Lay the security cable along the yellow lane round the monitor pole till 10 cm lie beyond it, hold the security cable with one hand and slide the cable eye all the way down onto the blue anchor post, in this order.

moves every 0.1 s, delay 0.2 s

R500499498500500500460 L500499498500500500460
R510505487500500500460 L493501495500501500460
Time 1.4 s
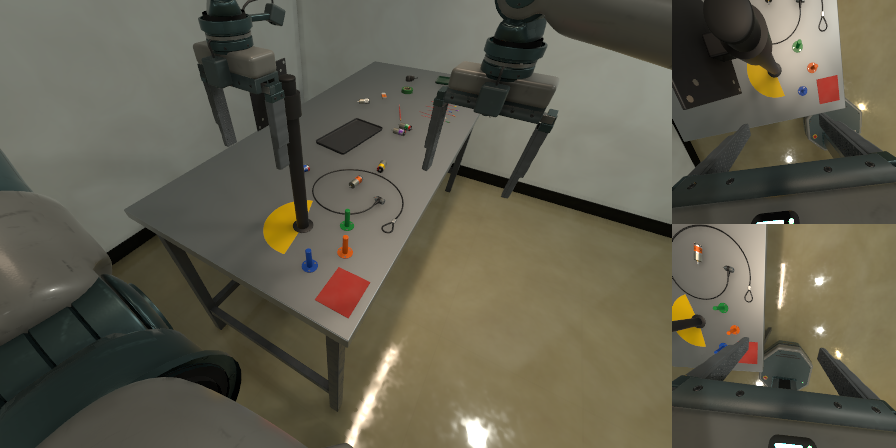C545 R559576354500600500580500441128e606521283 L465572370500600500581500441128e388498333 E535544

R526514471500499500460 L483505491500503500460
R542522455500499500460 L474509486500505500460
R550526445500499500462e560515457 L470510484500506500460
R552528442500499500500 L468512484500507500488
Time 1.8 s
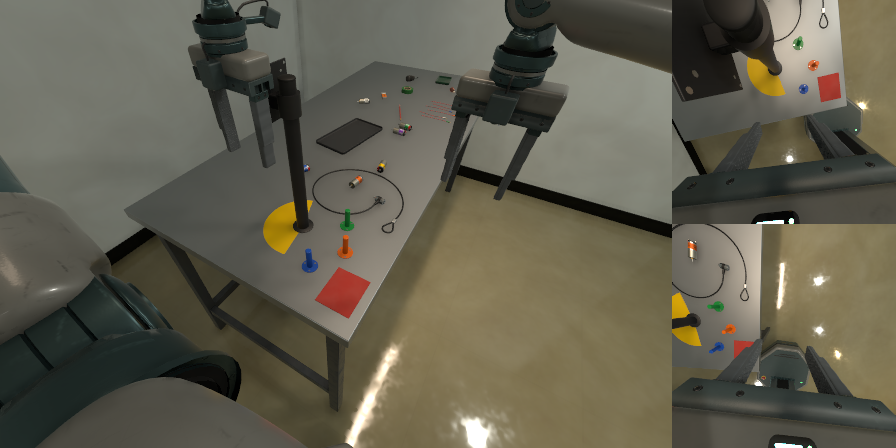C545 R563579349500600500581500441065e610521281 L462573369500600500579500439070e387500332 E535544

R551528442500498500500 L468515487500508501500
R550528443 L468518490500508501500
R550528444 L469519492500508501500e477544493
R551529444499499501500 L472521493500509501500e480529487
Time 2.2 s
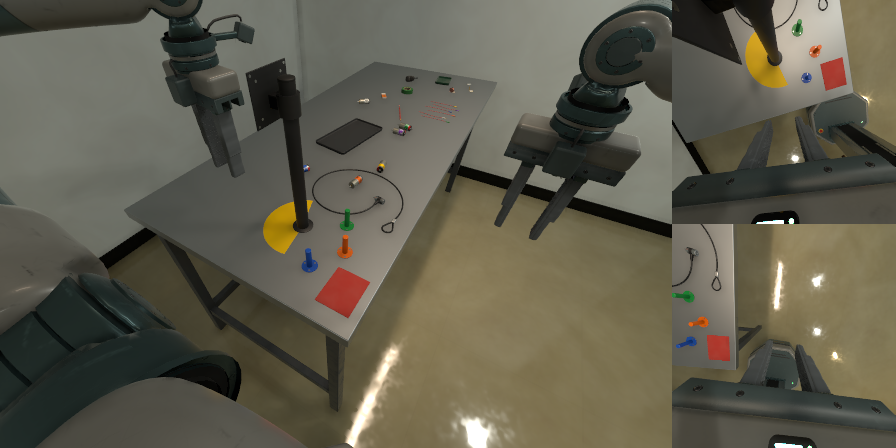C545 R579587331501600501582500442042e629526266 L452577365501600500574499433042e375514330 E535544

R551528443 L474524496500510501500e485512483
R551528442499498500500 L475527500500511501500
R551528442 L476529502500512501500
R551529443499498500500e528519433 L479531505500513501500
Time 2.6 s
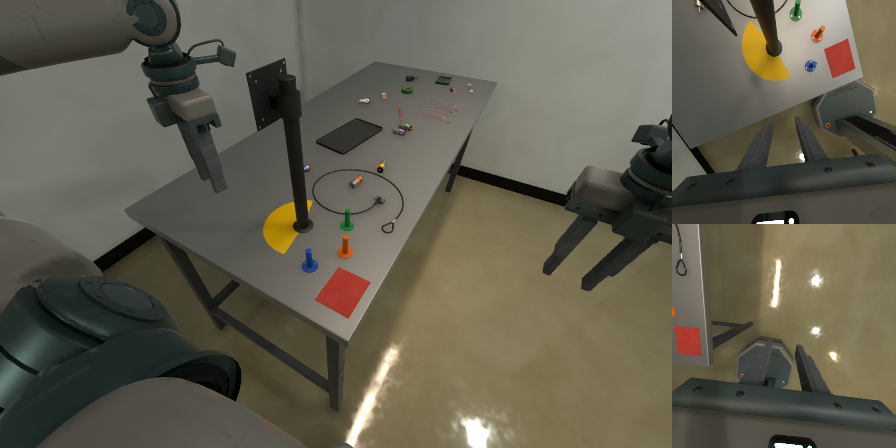C545 R595597313500600501582501443042e644534247 L443585364501600500567499426042e368526326 E535544

R551529444 L483532507501513501500
R551529443499499500500 L486533509501513501500
R552529443 L488534509501513501500
R552529442500498500500 L488533507501514500500
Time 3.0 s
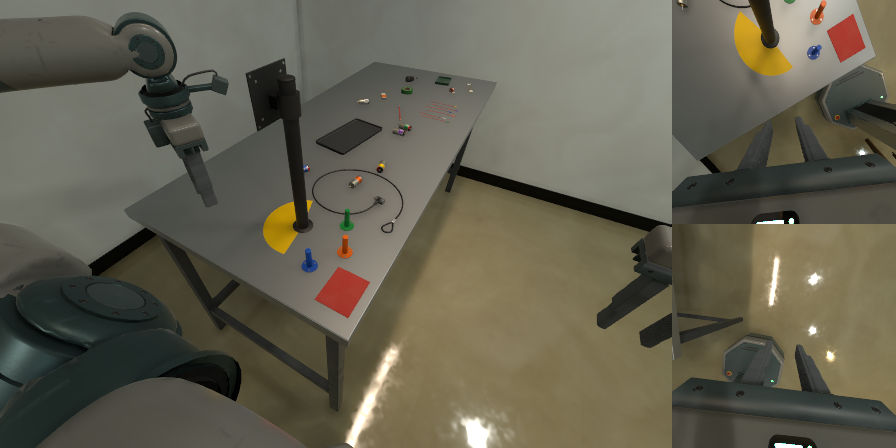C545 R611606295500600501583501445042e654540224 L436595367501600499556499417042e365525321 E535544

R552528443 L487532501500515500500
R551528442 L485531497501515500500
R551528442499499499500e498514429 L484531493501516500500
R542524452499499499500e495509443 L486526494501513500500e497497493
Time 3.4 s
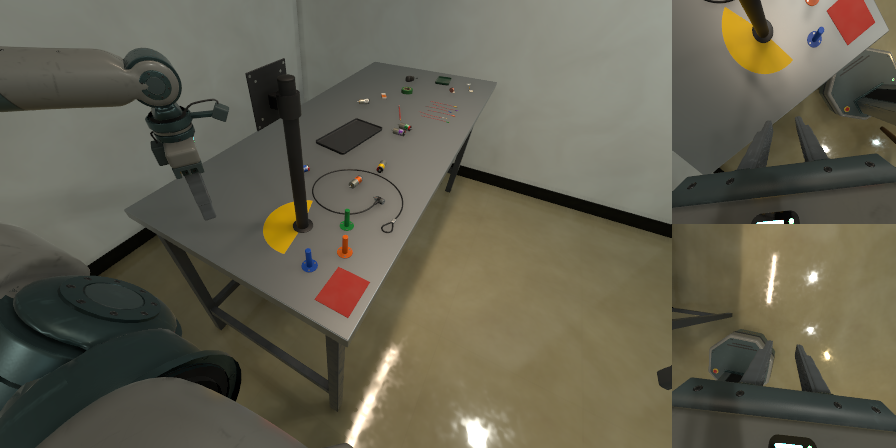C545 R628616277499600501584501446042e658548200 L432606369500600499542499409042e364526320 E535544

R527515469 L491516495
hold
hold
hold
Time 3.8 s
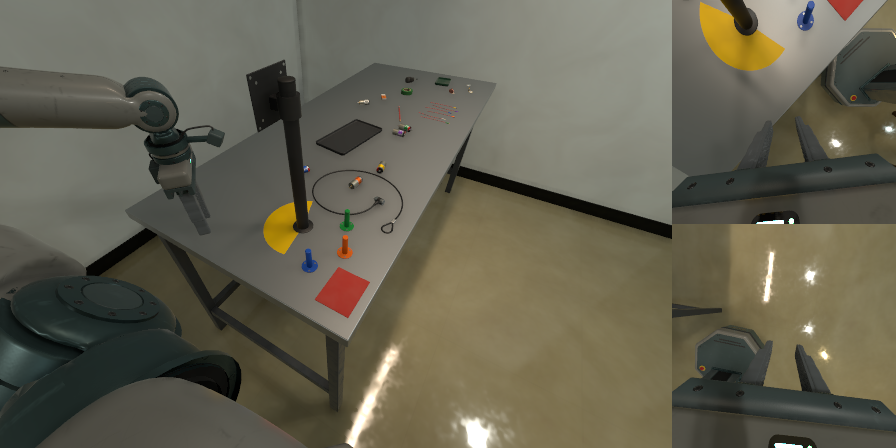C544 R640624263500600500585501447042e656552180 L428614368501600500530500404042e363525318 E535544

hold
hold
hold
L500498499
R499499498
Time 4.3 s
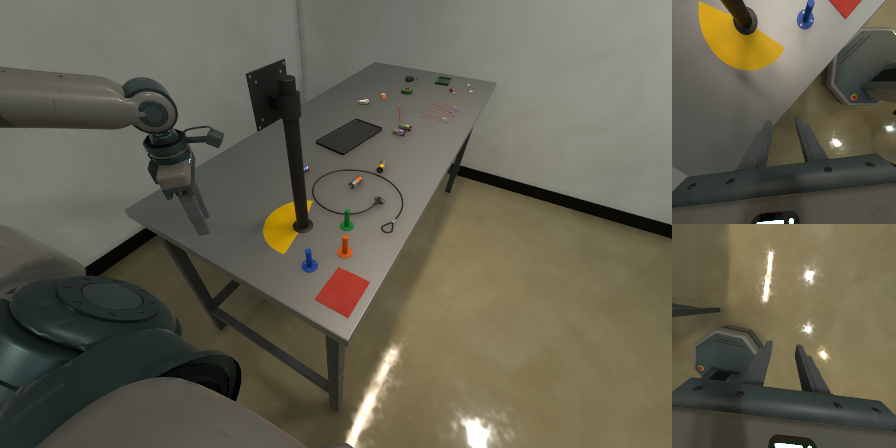C544 R640624262500600500585500447042e656552179 L428614368500600500529500404042e363525317 E535544

L500498498
hold
hold
R500499499
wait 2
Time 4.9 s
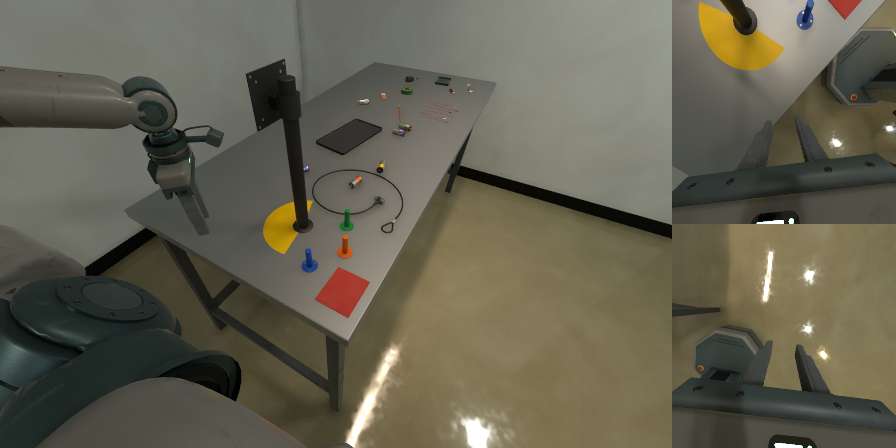C544 R640624262500600500585500447042e656552179 L428614367500600500530500404042e363524317 E535544

B501498503
B503495508
B505491515
B507487521
B510482527
B512478533
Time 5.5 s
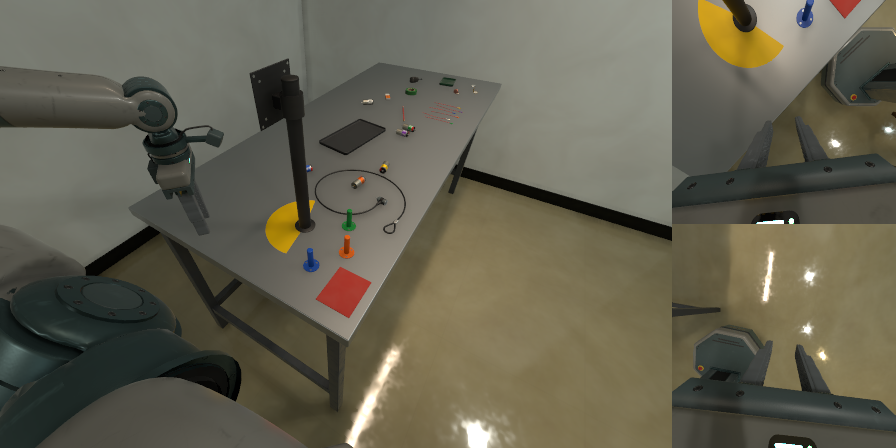C544 R641623262500600500585500447042e657552179 L428614367501600500530500404042e363525317 E535544

B515475539
B517472545
B519469550
B520466556
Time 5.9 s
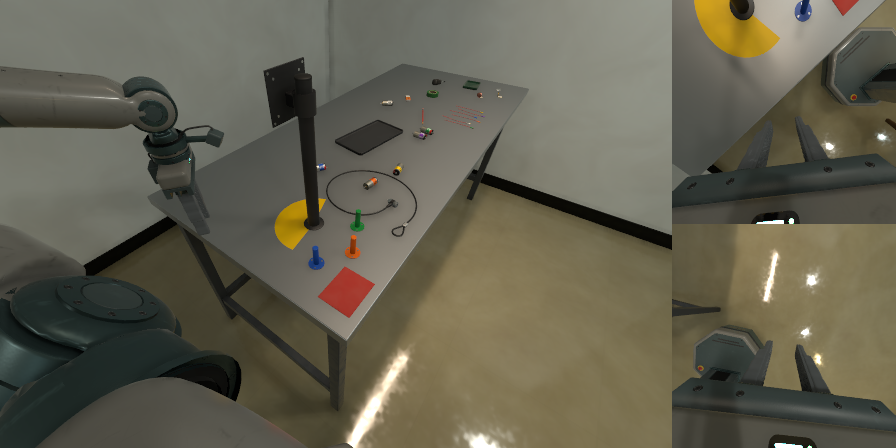C544 R641623262500600500585500447042e656552179 L428614368500600500530500404042e363525318 E535544

B523463561
B525460565
B526458569
B528455573
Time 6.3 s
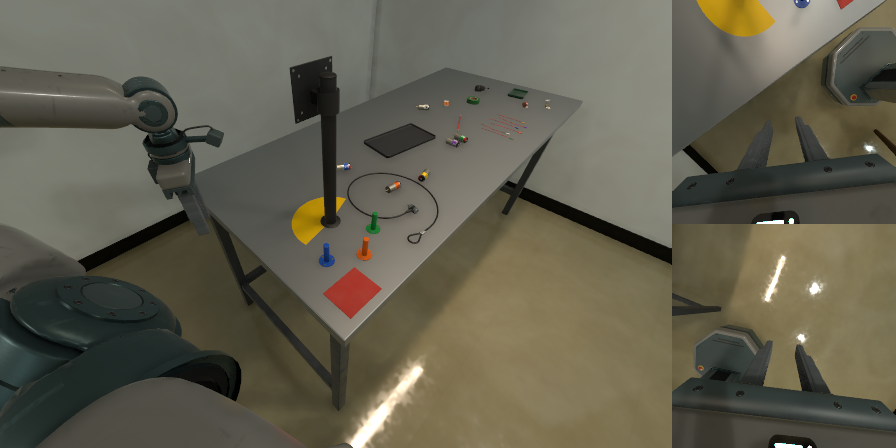C544 R641623262500600500585500447042e656552179 L428614368501600500530500404042e363525318 E535544

B530453577
B531451580
L500499500 B532450583
B533448585
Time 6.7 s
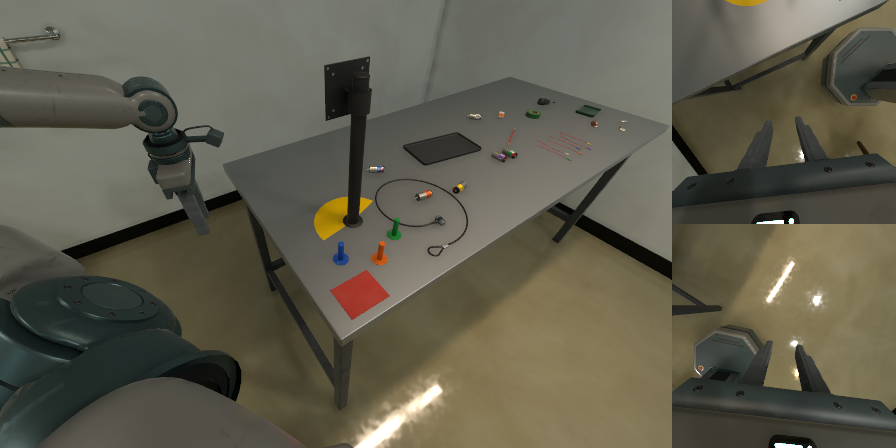C544 R641623262500600500585500447042e656552179 L428614368501600500530500404042e363525318 E535544

B534447587
B534446589
B535446590
B536446590
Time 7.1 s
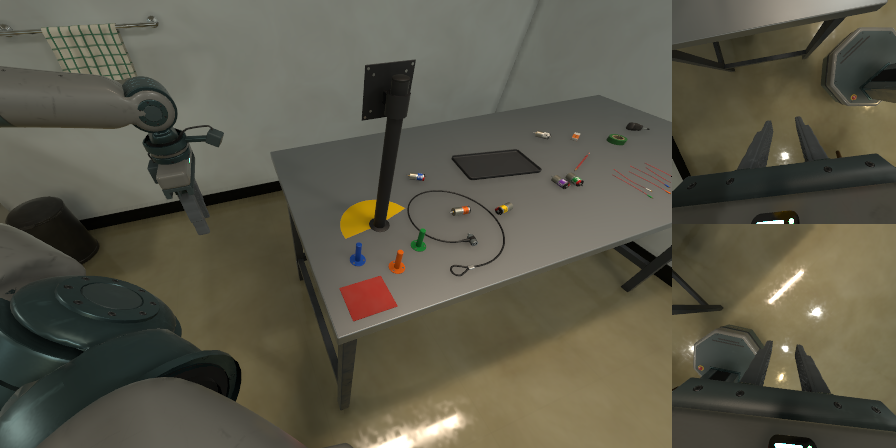C544 R640623262500600500585500447042e661552184 L428614368501600500530500404042e363525313 E535544

B536445590
B535445590
B535446589
B535447588
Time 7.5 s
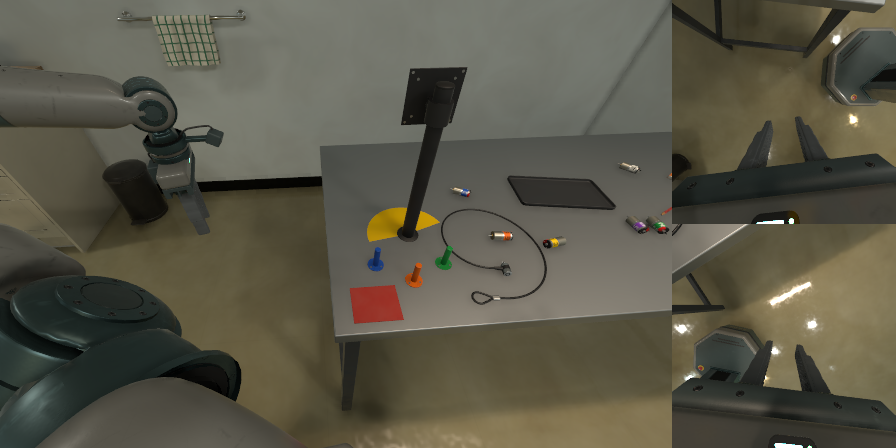C544 R640624262500600500585500447042e656552179 L428614368501600500530500404042e363525318 E535544

B534448587
B532449585
B531450582
B530452579
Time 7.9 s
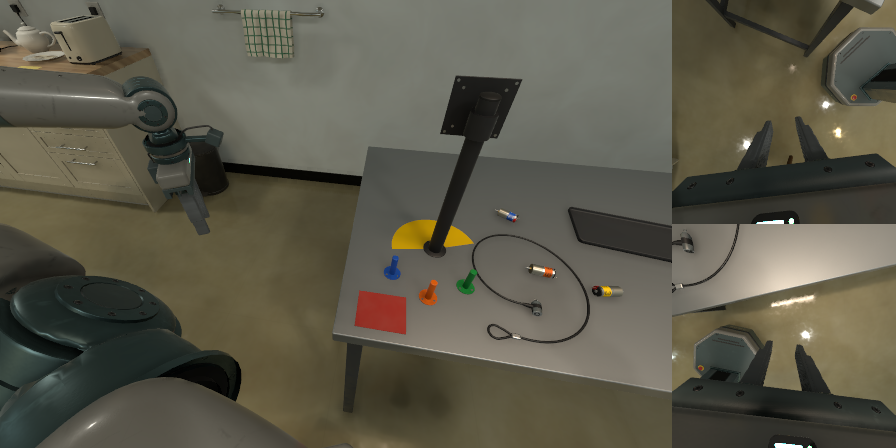C544 R640624262500600500585500447042e656552179 L428614368500600500530500404042e362525318 E535544

B529454575
B528456572
B526458568
B524461564
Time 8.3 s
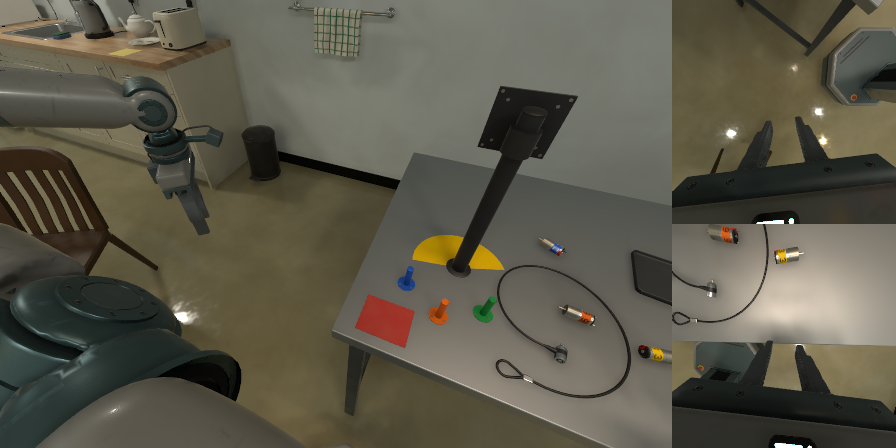C544 R640624262500600500585500447042e656552179 L428614368500600500530500404042e362524318 E535544

B522464558
B520467553
B518470548
B516473543
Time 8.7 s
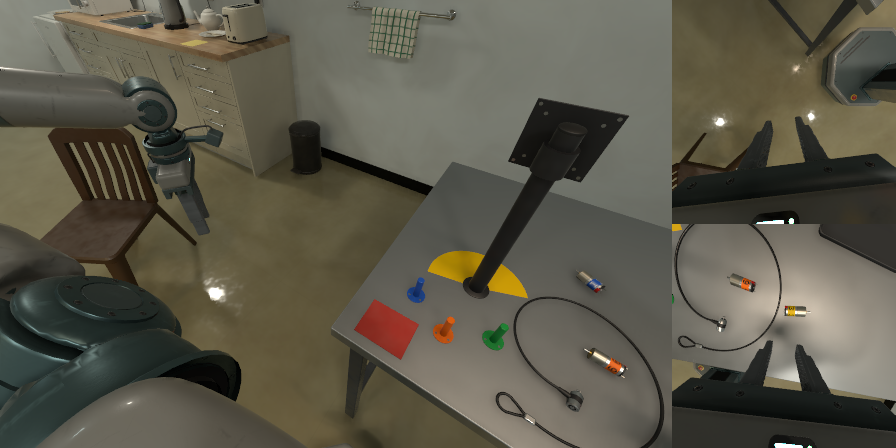C544 R640624262500600500585500447042e656552179 L428614368500600500530500404042e362524317 E535544

B513477538
B511480531
B509484525
B507488519
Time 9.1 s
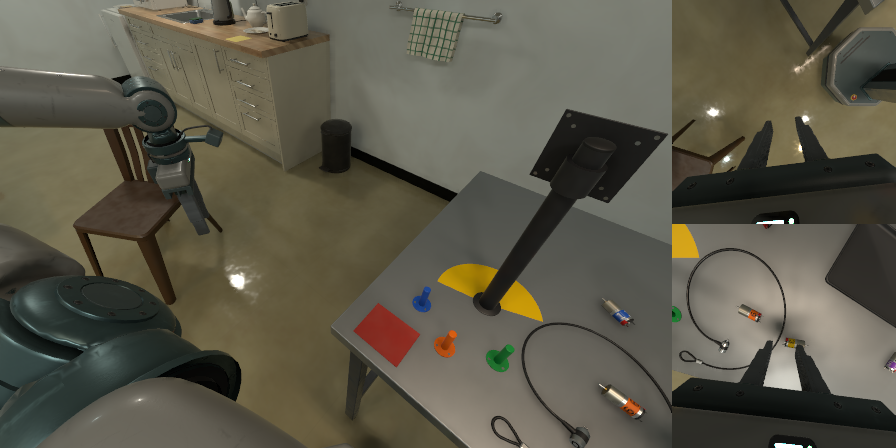C544 R640624262500600500585500447042e656552179 L428614368500600500530500404042e362524317 E535544

B504492513
B502496506
hold
hold
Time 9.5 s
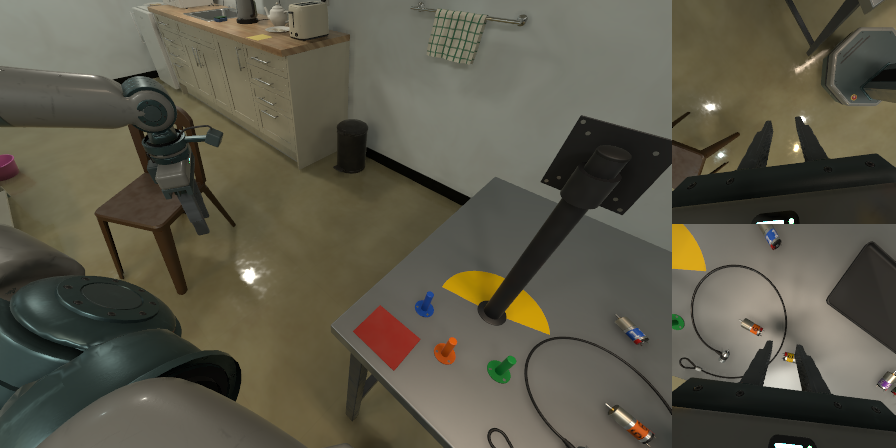C544 R640624262500600500585500447042e656552179 L428614368500600500530500404042e362524317 E535544

hold
hold
hold
E496500
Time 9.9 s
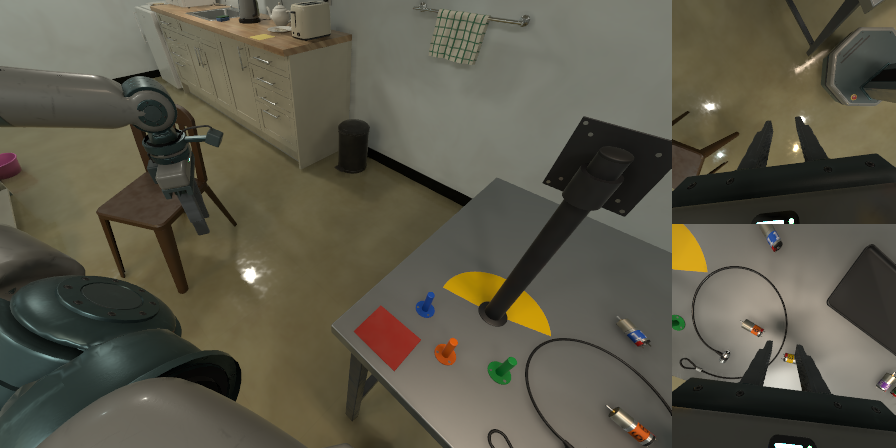C544 R640623262500600500585500447042e656552179 L428614368500600500530500404042e363524317 E535544

E479502
E450505
E415508
E384511
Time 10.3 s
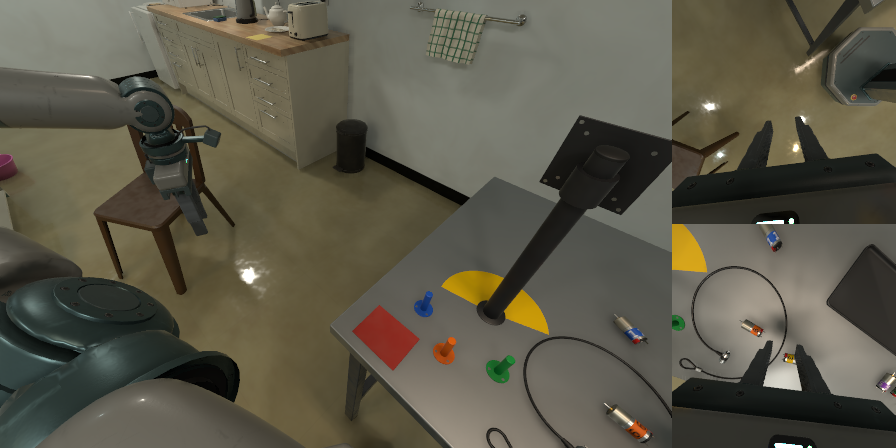C545 R640624265500600500586500449042e657552182 L425614366500600500531500405042e361524315 E534544

E363512
E356513
E363512
E383511
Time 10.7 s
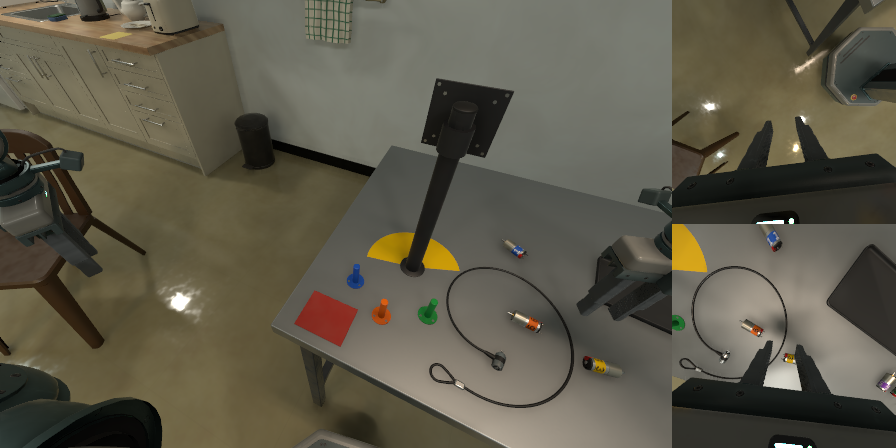C547 R614623318500600500599500487042e663551249 L377613326500600500567500425042e339524253 E511547

E415508
hold
hold
hold
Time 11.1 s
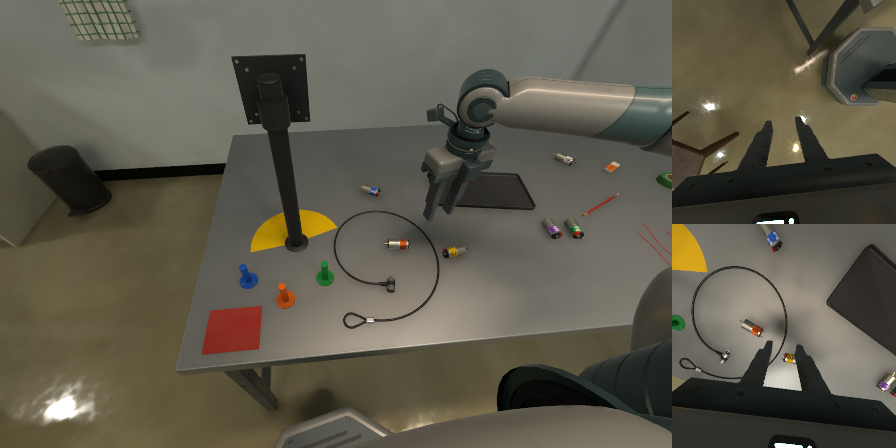C549 R561622362500600500594500535042e637550323 L347613259500600500593500465042e347523177 E483549

hold
hold
hold
hold
R500516502
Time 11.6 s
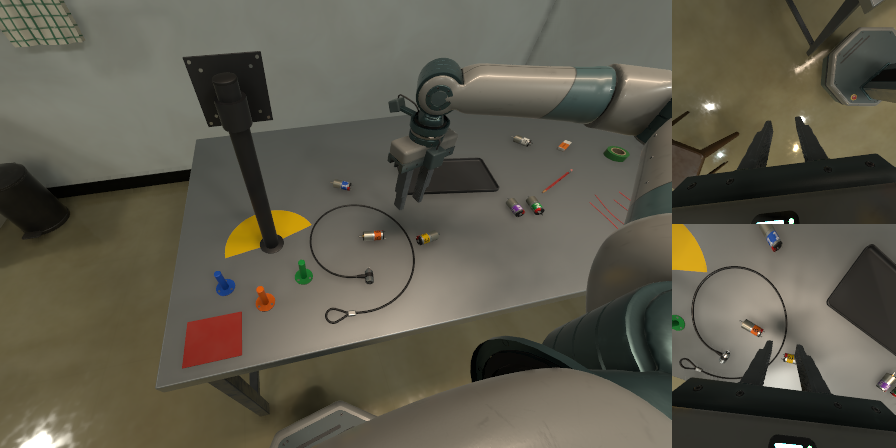C550 R545622368500600500589500545042e625550339 L345612241500600500597500476042e354523159 E476550

R500534504500499500500
R500547506
R500549505
R500544504
R501539502501499501500
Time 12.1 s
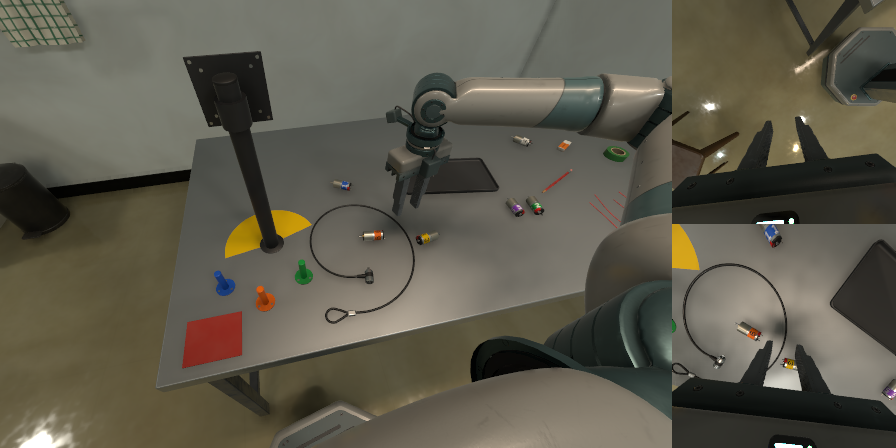C550 R545630369501600499589500546042e624553340 L345612241500600500597500476042e354523159 E476550

R501530501
R501522500
R500513500
hold
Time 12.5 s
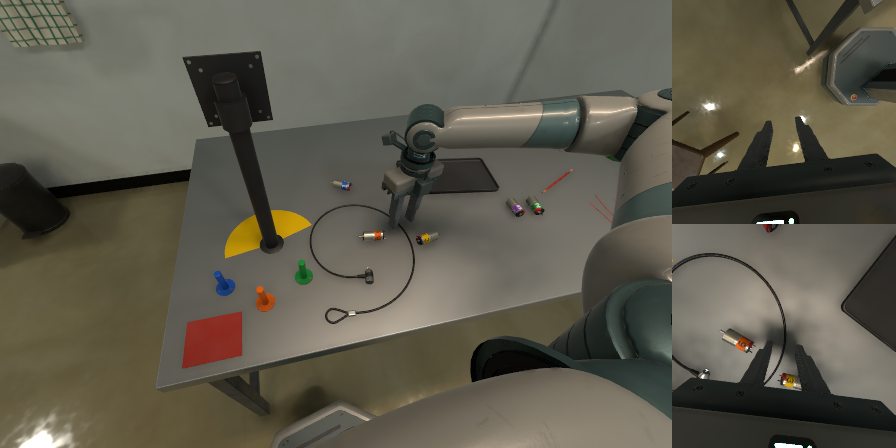C550 R545644371500600500588500547042e623558340 L345612241500600500597500476042e354523159 E476550

hold
hold
hold
R500502500500500500460
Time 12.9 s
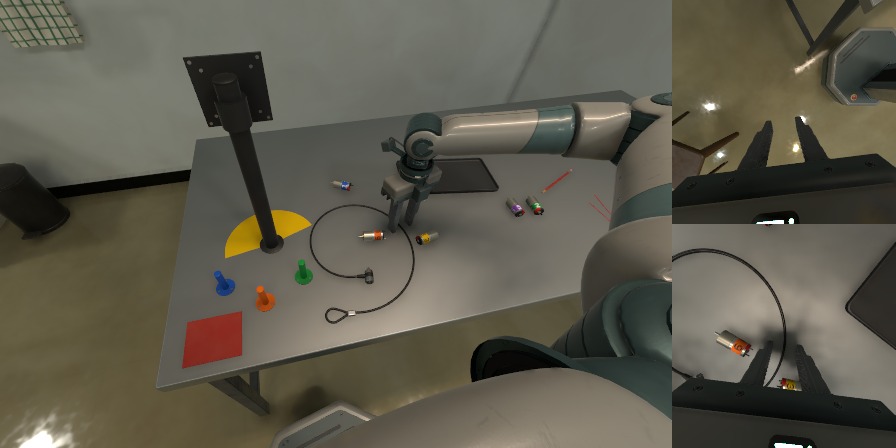C550 R545646371500600500588500547042e622560341 L345612241500600500597500476042e354523159 E476550

R500502500500500500460
R500502500500500500462
R501500500
R501499500500500500504
